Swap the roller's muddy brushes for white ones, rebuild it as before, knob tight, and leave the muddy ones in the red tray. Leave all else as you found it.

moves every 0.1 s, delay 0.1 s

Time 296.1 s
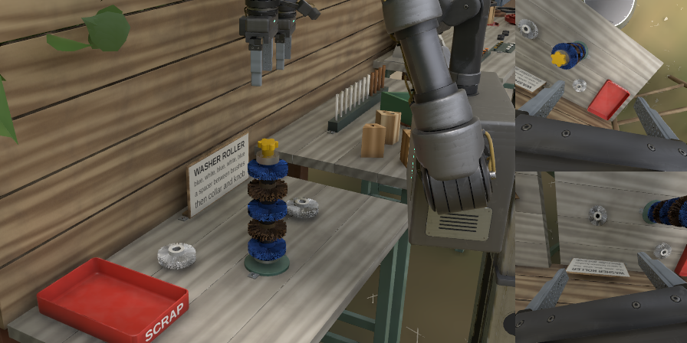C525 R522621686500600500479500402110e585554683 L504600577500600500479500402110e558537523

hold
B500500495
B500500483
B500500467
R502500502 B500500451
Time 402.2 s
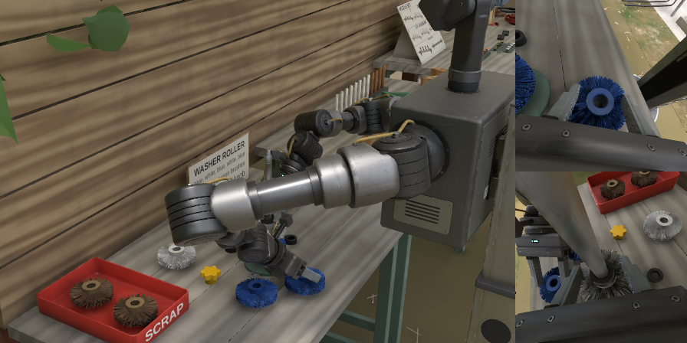C525 R507702611451565442424500565060e588662692 L533726586563564544557500418066e473644507

L500501499
L499502499500500500460
L499502499500500500460
L500501500500500500460
L500500500500500500460
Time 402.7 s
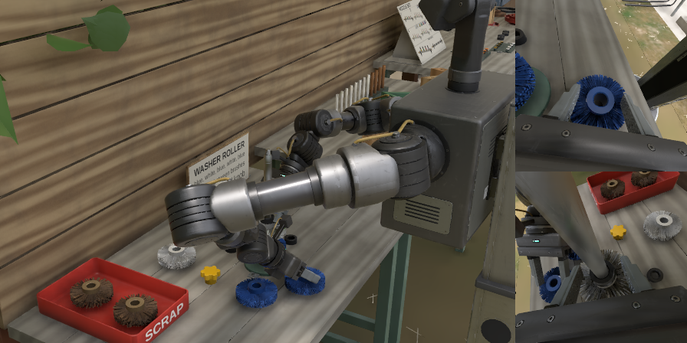C525 R507702611451565442424500565060e588662692 L533726586563564544557500418050e473644507

L500499500500500500460
L500499500500500500490
L500500500500500500490
L500500500500500500490
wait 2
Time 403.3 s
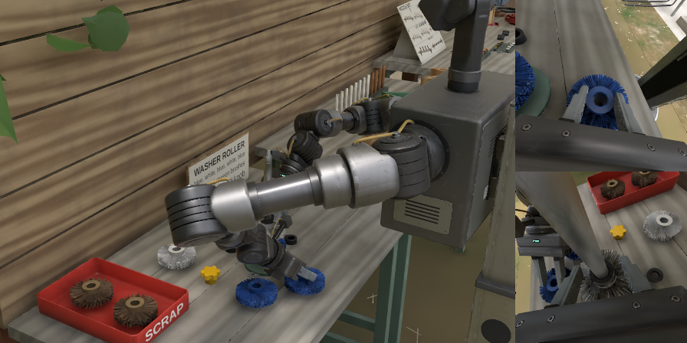C525 R507702611451565442424500565060e588662692 L533726586563564544557500418041e473644507

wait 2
R509495511 L500481500e498487497
R519490523 L500461500e496472493
R526487535 L501445501500499500500
R525489538e533487526 L501441501500498500500
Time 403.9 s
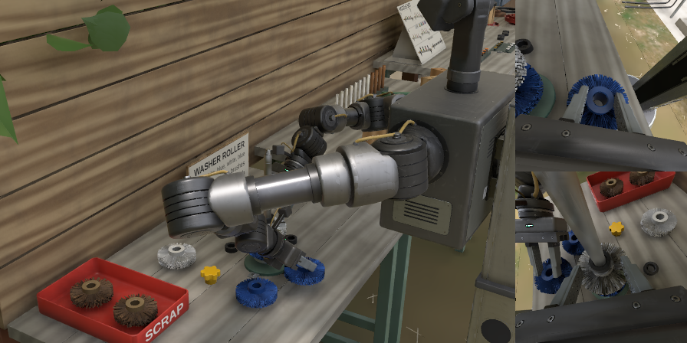C525 R513699619451565442424500565060e595660699 L533714586563564544557500418041e472636504

R507501536e523491517 L499438502500495500500
R486516530 L498439503500493499500
R470527523 L497440503500492499500
R464530519 L496439504500491499500e506464482
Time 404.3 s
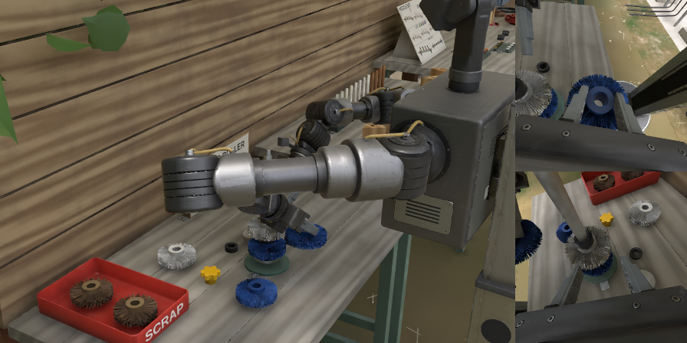C525 R511703632451565441423500564060e600659702 L532689587559564549564500423041e473621497

R462532516 L497438504500490500500e508462483
R464531515 L498438504501490500500e510463483
R468528513 L498438504501490500500
R474521511 L496439505500490500500
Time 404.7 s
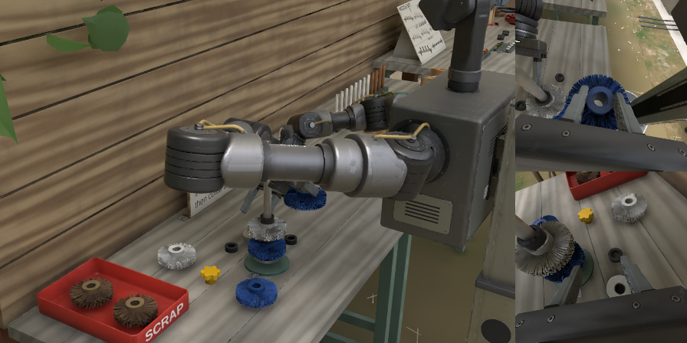C525 R497715638451564441423501564060e590661695 L531664589551564557575501433041e476606490

R485513506 L493441509500489500500
L488444515500489500500e511467497
L479454526500489499500e507472509
L470468537500489499500e501479521
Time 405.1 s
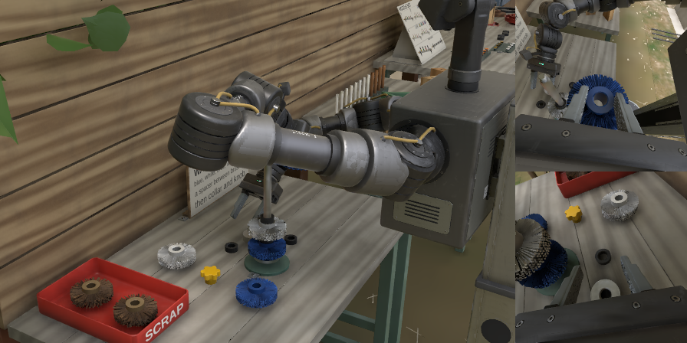C525 R493719640451565441423500564060e587662692 L526642594542565564584500445041e480593488

L462483545501490500500e496487531
L461495546501492500500
R499500500 L469510536500494500500
L480519524500496500500
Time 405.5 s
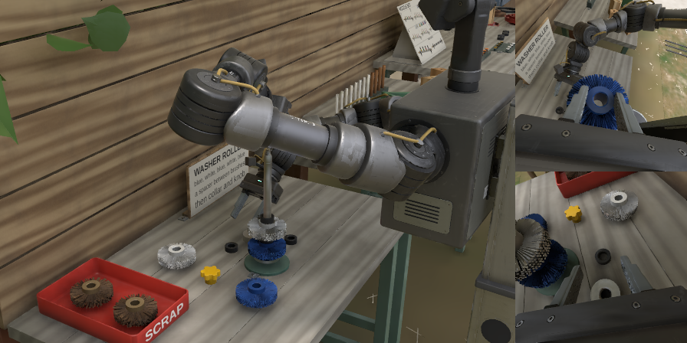C525 R493719640451565442424500565060e587662692 L512639612535564568589499455041e478590501

L490517511
hold
hold
hold
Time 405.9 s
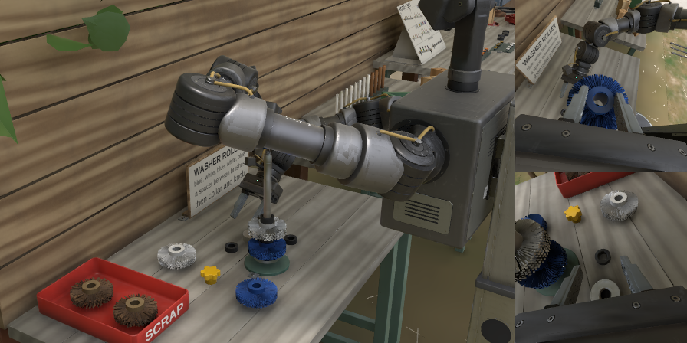C525 R493719640451565442424500565060e587662692 L510643615533564569590500457041e477593504

L501500500
hold
L500502500
L500511500500499500500
L501523500
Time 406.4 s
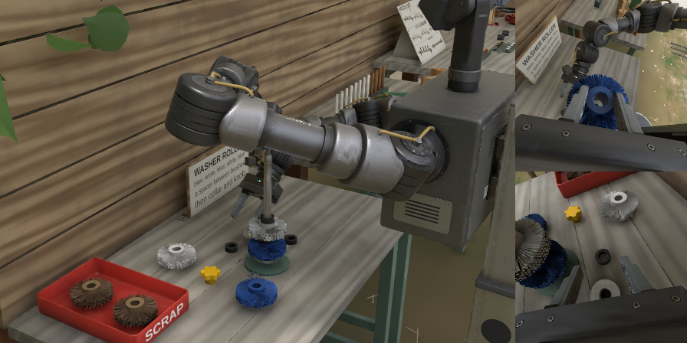C525 R493719640451565442424500565060e587662692 L510644615533564569590500457041e477594504

L501535500e494517504
L500542500
L500549499
L500554499
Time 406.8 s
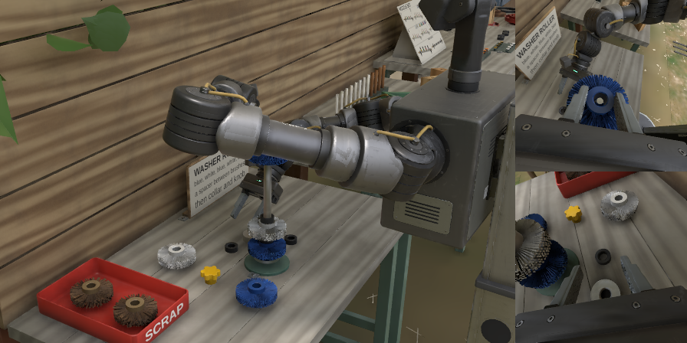C525 R493719640451565442424500565060e587662692 L510658615533564569591500458041e474603506

L500556500e492534507
L500556500e494534509
L500550500e496533508
L500543499e497528505
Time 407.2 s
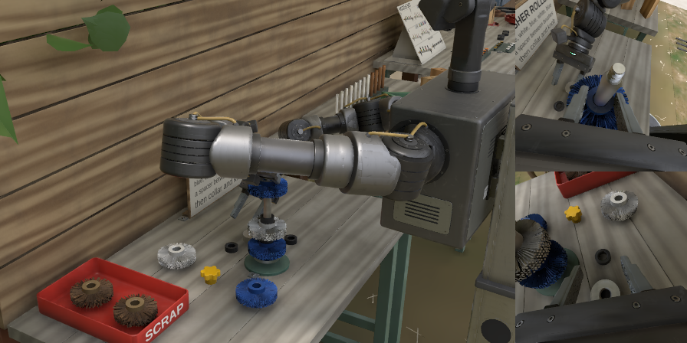C525 R493719640451565442424500565060e587662692 L510681615533564569590500457041e471617510

L500528499e499520504
L500514500e499509501
hold
hold
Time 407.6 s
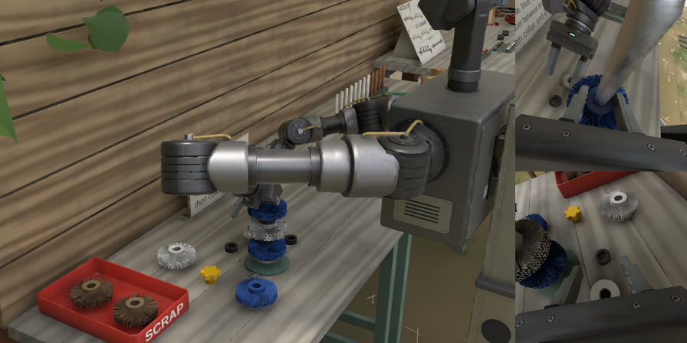C525 R493719640451565442424500565060e587662692 L510691615533564570591500458041e471622510

hold
hold
R489512487 L500501500500500500525
R479524474
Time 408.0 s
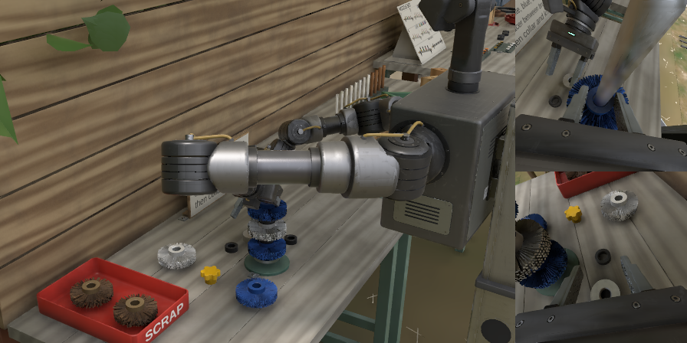C525 R493719640451565442424500565060e586663691 L510691615533564570591500458041e471622511

R477535469
R482536478
R491525488
R497510496
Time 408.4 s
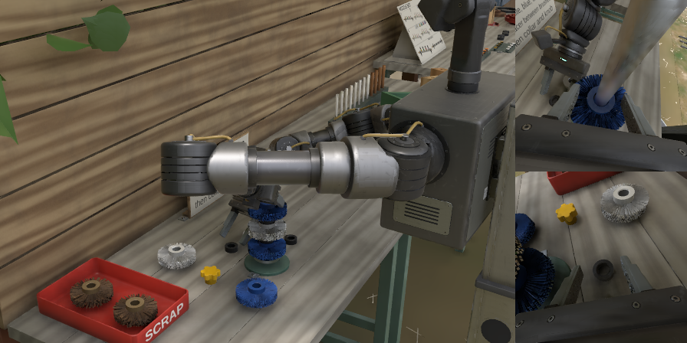C525 R484732629451565441423501564060e577668679 L509691615533564570591500458066e471622510

L501500500
hold
hold
R500501500
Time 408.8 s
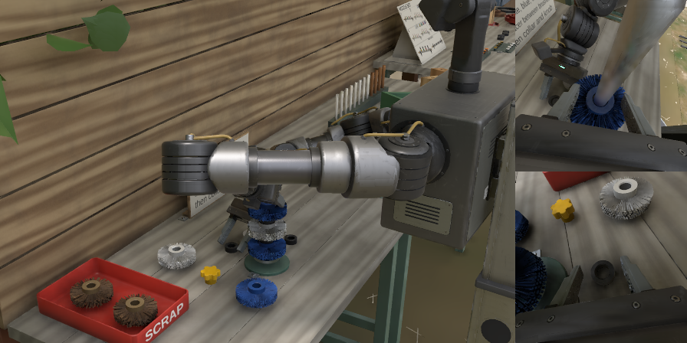C525 R484733629451565442424500564060e577668679 L510691615533564570591500458066e471622510

R500502501500500500460
R500502500500500500460
R500501500500500500460
R500500500500500500460
